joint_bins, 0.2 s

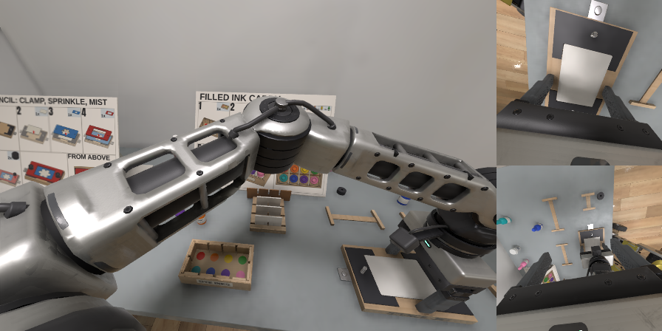R joints 136 33 -127 74 -52 94 -87, 493 -240 266, 0 0 -100, -89 -46 0, 110. L joints 97 -16 -104 65 103 -79 11, 403 -151 28, 0 1 -100, 92 38 0, 91. Torso joints 329. Base. Head 29 35. Camera 117 42 399, 72 39 -58, 48 -88 0

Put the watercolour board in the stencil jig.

128 128 128 128 128 128 128 255 128 128 128 128 128 128 128 212 128 128 128 128 128 128
